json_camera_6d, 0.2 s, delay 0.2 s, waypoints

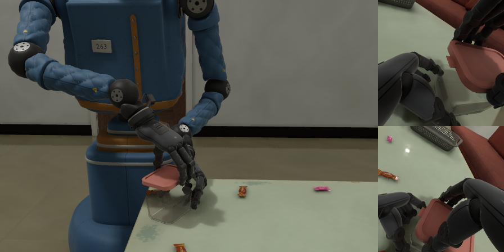R -39 110 836, 10 92 37, 84 12 -52, 79, tips 18 -2 125, 28 94 126, 6 94 124, -17 94 121. L -25 189 876, -44 76 -48, -87 -21 45, 60, tips 17 6 124, 28 -97 125, 6 -44 68, -13 -41 60. Camera 436, -1 -96 -27
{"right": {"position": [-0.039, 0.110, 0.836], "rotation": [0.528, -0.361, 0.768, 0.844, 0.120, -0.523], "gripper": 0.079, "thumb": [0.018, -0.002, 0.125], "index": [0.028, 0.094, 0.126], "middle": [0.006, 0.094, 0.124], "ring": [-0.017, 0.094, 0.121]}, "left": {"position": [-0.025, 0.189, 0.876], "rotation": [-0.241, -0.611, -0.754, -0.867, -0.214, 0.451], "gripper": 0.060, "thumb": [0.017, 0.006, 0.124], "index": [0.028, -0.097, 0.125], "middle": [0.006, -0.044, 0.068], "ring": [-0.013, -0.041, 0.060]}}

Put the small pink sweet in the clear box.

{"right": {"position": [-0.047, 0.109, 0.822], "rotation": [0.522, -0.367, 0.770, 0.848, 0.120, -0.517], "gripper": 0.065, "thumb": [0.020, 0.044, 0.123], "index": [0.026, 0.071, 0.127], "middle": [0.006, 0.079, 0.123], "ring": [-0.017, 0.086, 0.121]}, "left": {"position": [-0.017, 0.180, 0.887], "rotation": [-0.237, -0.613, -0.754, -0.867, -0.217, 0.448], "gripper": 0.059, "thumb": [0.017, 0.004, 0.124], "index": [0.028, -0.096, 0.125], "middle": [0.006, -0.044, 0.074], "ring": [-0.013, -0.040, 0.067]}}
